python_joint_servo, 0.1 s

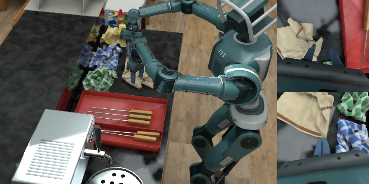R joints 89 44 -98 63 131 -71 70, 578 -221 26, 1 62 -79, 87 39 32, 2. L joints 102 16 -99 83 100 -84 34, 499 31 72, 4 -1 -100, 52 85 2, 47. Torso joints 417. Base. Camera 287 1540 1359, 10 -74 -67, -99 -14 1
right.servo_j([1.549, 0.760, -1.717, 1.099, 2.287, -1.231, 1.223])
right.gripper.move(0.002)
left.servo_j([1.775, 0.282, -1.735, 1.446, 1.746, -1.470, 0.595])
left.gripper.move(0.047)
torso.move(0.417)
base.move(0.000, 0.000, 0.000)

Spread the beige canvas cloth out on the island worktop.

right.servo_j([1.549, 0.759, -1.717, 1.099, 2.288, -1.232, 1.223])
right.gripper.move(0.003)
left.servo_j([1.753, 0.263, -1.733, 1.434, 1.743, -1.471, 0.455])
left.gripper.move(0.051)
